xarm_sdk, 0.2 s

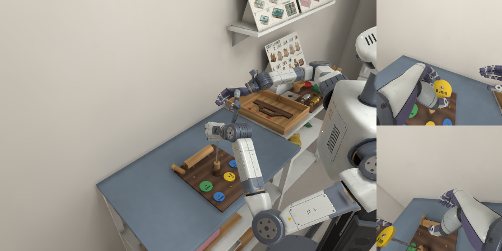R 509 -330 313, 48 69 -55, 82 -57 0, 68, tips 15 6 125, 21 88 126, 4 88 125, -12 89 122, -28 91 109. L 531 -139 308, -9 -73 -68, -99 10 2, 34, tips 17 -12 125, 15 -79 125, 6 -44 67, -10 -42 59, -21 -40 54. Base. Camera 480 733 1009, 16 -77 -61, -99 -16 -5
right.set_servo_cartesian([508.6, -330.2, 312.9, -179.6, -56.9, 54.6])
right.set_gripper_position(598)
right.move_thumb(15.2, 5.8, 124.6)
right.move_index(21.0, 88.3, 125.6)
right.move_middle(4.0, 88.4, 125.3)
right.move_ring(-12.4, 89.1, 121.6)
right.move_little(-27.5, 90.7, 108.6)
left.set_servo_cartesian([530.8, -138.7, 307.9, 178.7, -47.5, -94.9])
left.set_gripper_position(303)
left.move_thumb(16.6, -12.1, 124.7)
left.move_index(15.4, -79.0, 125.2)
left.move_middle(6.0, -43.8, 66.8)
left.move_ring(-9.6, -41.7, 58.7)
left.move_little(-21.4, -40.3, 53.7)
base.move(0.0, 0.0, 0.0)

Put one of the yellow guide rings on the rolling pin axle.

right.set_gripper_position(601)
right.move_thumb(15.3, 5.5, 124.6)
right.move_index(20.9, 88.5, 125.6)
right.move_middle(4.0, 89.0, 125.3)
right.move_ring(-12.5, 89.7, 121.6)
left.set_servo_cartesian([530.8, -138.7, 268.9, 178.5, -47.5, -94.8])
left.set_gripper_position(170)
left.move_thumb(15.6, -18.1, 124.7)
left.move_index(15.1, -73.1, 125.3)
left.move_middle(6.0, -43.8, 67.0)
left.move_ring(-9.7, -41.5, 59.4)
left.move_little(-20.9, -40.3, 54.3)
base.move(0.0, 0.1, 0.0)
